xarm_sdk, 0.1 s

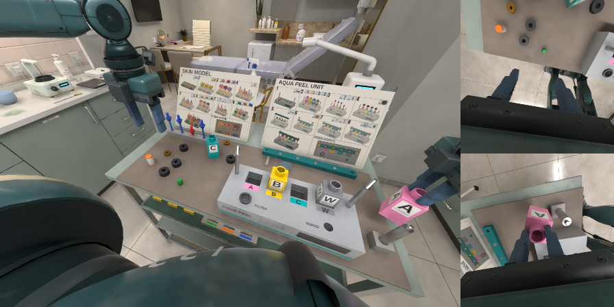R 443 -308 175, 0 0 -100, -100 -4 0, 27. L 354 348 263, 0 1 -100, -1 -100 -1, 64. Base. Camera 107 30 480, 68 26 -68, 36 -93 0
right.set_servo_cartesian([442.6, -307.8, 175.1, -180.0, 0.1, -87.8])
right.set_gripper_position(209)
left.set_servo_cartesian([353.8, 348.1, 262.7, -179.3, 0.3, -0.5])
left.set_gripper_position(493)
base.move(0.0, 0.0, 0.0)

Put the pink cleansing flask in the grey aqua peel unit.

right.set_servo_cartesian([441.1, -295.5, 234.1, -180.0, 0.1, -84.8])
right.set_gripper_position(147)
left.set_servo_cartesian([353.9, 348.0, 262.9, -179.4, 0.3, -0.5])
